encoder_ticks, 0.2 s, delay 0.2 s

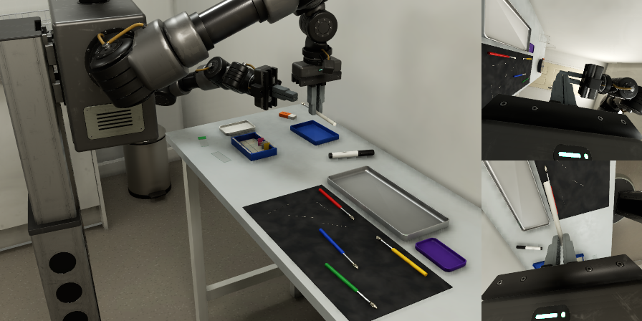R joints 116 12 -117 97 -66 23 -101, 533 -110 238, 0 0 -100, -100 -9 0, 7. L joints 30 31 -41 115 -27 -7 140, 524 14 229, 42 -91 -3, 0 -3 100, 0. Torso joints 803. Camera -36 -1265 751, 27 85 -45, 95 -32 -3
3372,2184,721,3149,1293,2310,896,7,2386,2398,1587,3362,1741,1964,3639,0,803

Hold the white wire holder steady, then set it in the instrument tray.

3372,2183,722,3150,1294,2310,895,0,2387,2395,1586,3361,1741,1962,3637,0,803
